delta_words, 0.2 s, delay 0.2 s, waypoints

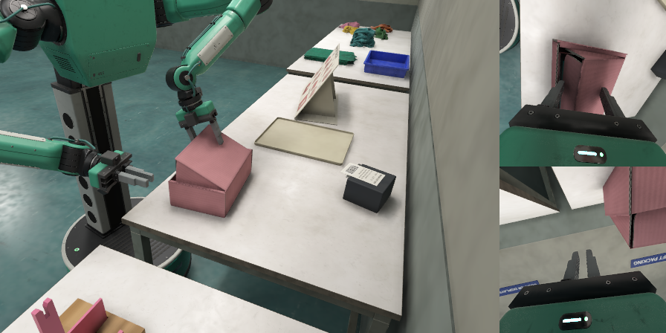R -231 480 700, 95 7 -29, 30 -2 96, 14. L -103 500 944, 38 92 -11, 88 -40 -26, 71. Base. Camera 1422, 3 52 85, 100 -5 0

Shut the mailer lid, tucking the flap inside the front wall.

R right 1 tipaway 0 L left 5 down 11 away 3 tipaway 4 tipleft 14 close 1 B500500499
